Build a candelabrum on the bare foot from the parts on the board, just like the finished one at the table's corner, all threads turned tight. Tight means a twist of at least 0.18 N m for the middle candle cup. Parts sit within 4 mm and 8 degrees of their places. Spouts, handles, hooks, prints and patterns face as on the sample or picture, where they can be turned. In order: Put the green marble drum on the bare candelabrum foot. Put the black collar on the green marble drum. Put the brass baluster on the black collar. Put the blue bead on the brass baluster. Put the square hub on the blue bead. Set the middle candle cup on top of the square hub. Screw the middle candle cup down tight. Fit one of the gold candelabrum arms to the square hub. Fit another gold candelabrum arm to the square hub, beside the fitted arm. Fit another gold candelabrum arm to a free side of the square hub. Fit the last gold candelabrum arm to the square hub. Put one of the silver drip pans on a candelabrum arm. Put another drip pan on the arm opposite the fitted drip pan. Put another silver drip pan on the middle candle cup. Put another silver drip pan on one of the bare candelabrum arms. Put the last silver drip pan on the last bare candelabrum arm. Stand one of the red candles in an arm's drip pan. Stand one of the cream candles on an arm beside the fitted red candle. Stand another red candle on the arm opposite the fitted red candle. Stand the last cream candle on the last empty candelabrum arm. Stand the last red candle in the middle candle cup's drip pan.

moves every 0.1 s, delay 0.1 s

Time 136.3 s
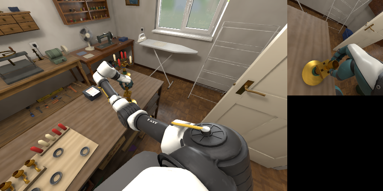C546 R464621394500600500589500546024t514527624i523566626m506566625r490540563l478539557e480596316 E463546

Ri499495499
R498503499500495500500t504507499i500497499m500496499
R498500500500477500500t501502500i500499500m500499500
R498497500500457500500t500499500i500501500m500502500
R499497499500445500500t500497500i500503500m500503500
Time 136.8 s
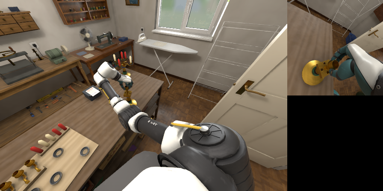C546 R464620394500600500572500569025t514527625i524566626m505567625r490540563l478539557e483602312 E463546

R500498498500442500500
R501498498500442500500m500502500
R501497498501442501500m500501500
R500497498501442501500t500499500m500499500
R500498499500442500500m501499500r500500502l500500501
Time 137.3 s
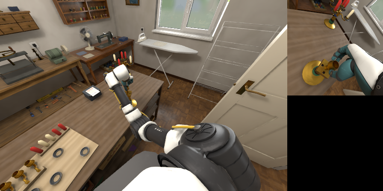C546 R464620393500600500481500598030t514524625i524569625m505570625r490540563l478539557e498614309 E463546

R500498499500441500500t501500500l500500502
R500498499500441500500r500500502
R500498498500442501500l501500501
R500497499499442501500r500500501l501500501
R500497499499442501500
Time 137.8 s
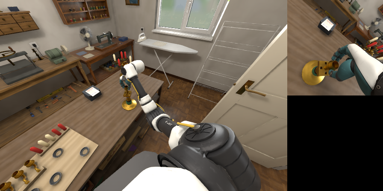C546 R464620393501600500407501537030t515524625i524569625m506569625r490540566l479539559e515609323 E463546

R500497499499442501500
R500498499500447501500
R500497499500453501500
R500497498500463500500
R500497497500478500500
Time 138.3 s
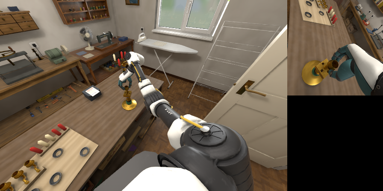C546 R464620393500600500411500454030t515524625i524569625m506569625r490540566l479539560e508590335 E463546

hold
hold
hold
hold
hold
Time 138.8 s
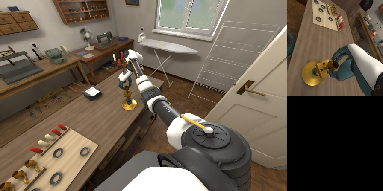C546 R464620393500600500414500448030t515524625i524569625m506569625r490540566l479539560e506588335 E463546

R499502499t500506500i500495500m500495500
R499505498500502500500
R500504498500514500500t500501500i500497500m500498500
R501504498500528500500t501509498i499497499m500498499r500500499l500500499
R501504498500537500500r500500498
R501504498499538500500l500500498
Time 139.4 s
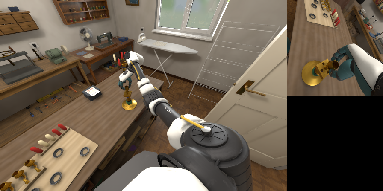C546 R464621394500600500405500470026t514526625i524567626m507567625r490540566l479539559e512597332 E463546

R500504498499538500500m500497499
R500504498499538500500
R499504498500539500500
R499504498500539500500
R499504498500539500500
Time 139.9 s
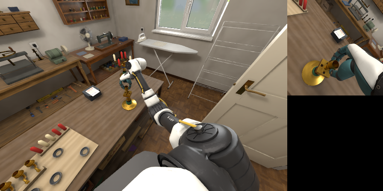C546 R464621394500600500406499534026t513526624i523567625m507567625r490540564l479539558e516610323 E463546

R499504498499539500500t505508498r500501499
R499504498499539499500
R499504498499539499500
R499504498500538499500t502507499
R499504498500539500500
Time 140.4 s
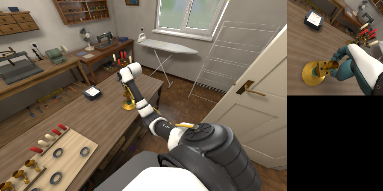C546 R464621394500600500446500584025t513527624i523567625m507567625r490541563l479539558e505615313 E463546

R499504498500539500500
R499504498499539499500t506506499
R498504498499539499500t508507499i500497499m499496499
R498504498499539499500
R498504498500539499500t508509498i500497499m499495498r500500499l500501499
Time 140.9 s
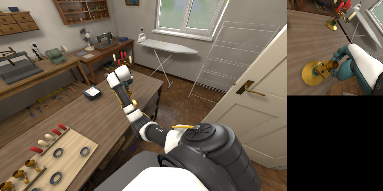C546 R464621394499600500509500600023t510528624i524565625m506567625r490541563l479539558e491612308 E463546

R498504498500537500500
R498504498499529500500t508510498m500494498
R499504499499520500500t508511498i499498500r500500499
R500504499499515499500t506512497i499497500m500491497l501500499
R500505498499514500500t507514497
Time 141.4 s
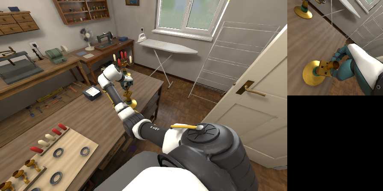C546 R464621394500600501554499584022t512528624i524563624m506567625r490541562l478540557e485606310 E463546

R500505498499514500500
R500499499500499500500t508516496i499497500m499490497r500500499
Rt508517495i498496499m499489496
R500499499t508519495i498495499m499488496l500500499
hold
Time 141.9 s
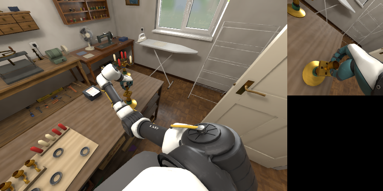C546 R464620394500600501559499581022t513528624i523563625m506567625r490541561l479540556e485606310 E463546

Rt507521493i499494498m500488495r500501499
R500499499500499500500t506519494m500489496
R500500499499481500500t503508498i500498499m500495498r499500500
R500500499499459500500t500499500i500501500m500501500r500499501
R500500498499443500500t499497500i500503500m500503500
R500500498500440500500t498497500i500503500m500504500
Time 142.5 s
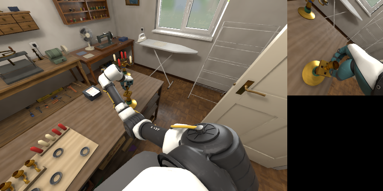C546 R464620394500600500528500596024t515527624i523564625m506567625r490541561l479540555e491612308 E463546

R500499498501456500500
R500498498501479500500m500501500
hold
Rm500499500
hold
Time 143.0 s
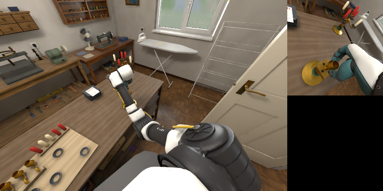C546 R464621393500600500479500598030t513524624i523567625m506570625r490540561l479540555e498615309 E463546

Rt502501500i500498501m501495500r500500505l500499505
R501498499
Ri500497500m500495500
Rt502508499m500497499
Rr500500498l501500499
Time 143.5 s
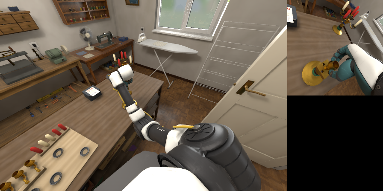C546 R464620393500600500479500598025t515526624i524565625m506566625r490540566l478539560e498615309 E463546

Rt501509498i500497499m500497498l501500498
R500500498t501509498m500496498r500500498
R499503499i499496499m500495498r500500498l500501498
R499505499500502500500t501510498i499496499m500494498
R499505498500508500500t501511497i499496499
R499505498499514500500t501513497i499495499m500493498r500500499l500500499
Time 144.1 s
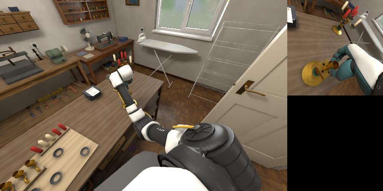C546 R464621394500600501483499599023t514527624i523564625m507567625r490540563l479540557e497615309 E463546

R499505499499517500500
R499505499499517500500t504514497m499491498r500501499
R499505499499517499500t505516496i499495499m499490497l500500499
R500505499499517499500t507517496r499501499
R500505498499518499500t508519495i499494498m499489496
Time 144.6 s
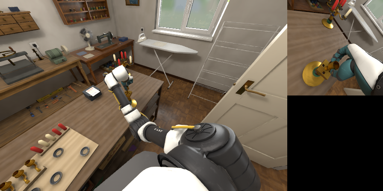C546 R463620394500600501511499599022t510528624i523562625m507567625r490541561l478540555e492613308 E463546

R500505498499516500500t510520494m499488496r500500499
hold
Rt511522494i499493498m499487496r500500499l501500499
Rt511523493
Rt510524492i499491497m498486495
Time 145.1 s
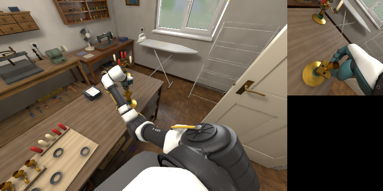C546 R463620394499600501524499597021t512528624i524562625m507567625r490541560l479540555e490611308 E463546

R499505498498502499500t510525491i498491497m498485494r500500499
R499506498498507500500t510526491i498490497l500501499
R499505498499514500500t511527490i498489496m499484494
R499505498499513500500
Rt511529489i498488496m500483493r500501499
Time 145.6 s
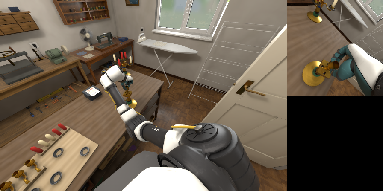C546 R463620394500600502537499593021t512529624i524562625m505567625r490541559l478541554e488610308 E463546

hold
Rt511531488i497487495m500482493
Rt511532487i497486495m500482492l500500499
R498505499498504500500t512533486m499481492r500500499
R498506499498511500500
R499505498499514500500t512535485i497484494m499480491
